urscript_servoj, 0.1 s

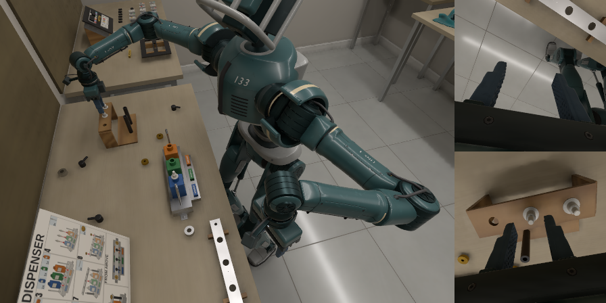R joints 97 66 -106 80 -86 81 -152, 486 -457 969, 1 0 -100, -26 -97 -1, 36. L joints 123 105 -105 132 -84 108 -150, 258 409 1061, 0 -1 -100, 0 -100 1, 60. Torso joints 435. Base. Camera 480 600 1687, -33 -58 -74, -86 51 -2
servoj([1.6961, 1.1602, -1.8520, 1.4021, -1.4925, 1.4054, -2.6501]) # right
rq_move(172) # right
servoj([2.1510, 1.8300, -1.8296, 2.3100, -1.4609, 1.8902, -2.6209]) # left
rq_move(117) # left
set_torso([0.435])
set_base([0.000, 0.000, 0.0000])

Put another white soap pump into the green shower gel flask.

servoj([1.6491, 1.1530, -1.8586, 1.3929, -1.5001, 1.3541, -2.6506]) # right
